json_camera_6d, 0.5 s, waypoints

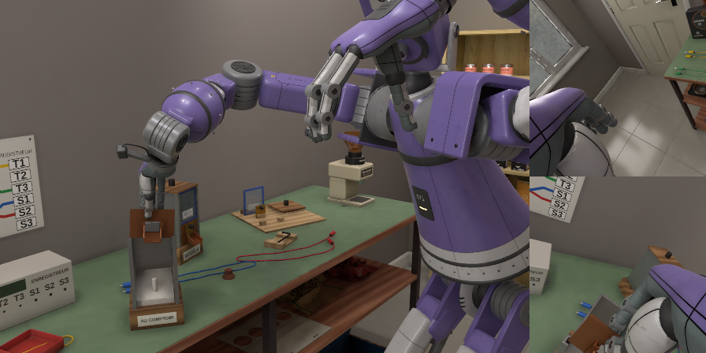R -253 76 1154, -10 96 27, -31 -28 91, 0, tips 15 39 124, 21 52 126, 5 51 124, -12 50 121. L 108 -57 586, 2 97 23, 94 -9 33, 96, tips 15 12 123, 21 -106 124, 4 -106 125, -13 -107 122. Base. Camera 611, -2 -97 -23
{"right": {"position": [-0.253, 0.076, 1.154], "rotation": [-0.944, -0.005, -0.330, -0.315, -0.284, 0.906], "gripper": 0.000, "thumb": [0.015, 0.039, 0.124], "index": [0.021, 0.052, 0.126], "middle": [0.005, 0.051, 0.124], "ring": [-0.012, 0.050, 0.121]}, "left": {"position": [0.108, -0.057, 0.586], "rotation": [-0.339, -0.214, 0.916, 0.941, -0.095, 0.326], "gripper": 0.096, "thumb": [0.015, 0.012, 0.123], "index": [0.021, -0.106, 0.124], "middle": [0.004, -0.106, 0.125], "ring": [-0.013, -0.107, 0.122]}, "base": [0.000, 0.000, 0.000]}

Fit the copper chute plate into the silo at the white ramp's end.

{"right": {"position": [-0.254, 0.083, 1.155], "rotation": [-0.946, 0.015, -0.325, -0.316, -0.280, 0.906], "gripper": 0.000, "thumb": [0.017, 0.066, 0.111], "index": [0.020, 0.032, 0.117], "middle": [0.004, 0.046, 0.121], "ring": [-0.012, 0.047, 0.120]}, "left": {"position": [0.108, -0.057, 0.586], "rotation": [-0.339, -0.214, 0.916, 0.941, -0.095, 0.326], "gripper": 0.096, "thumb": [0.015, 0.012, 0.123], "index": [0.021, -0.106, 0.124], "middle": [0.004, -0.106, 0.125], "ring": [-0.013, -0.107, 0.122]}, "base": [0.000, 0.000, 0.000]}
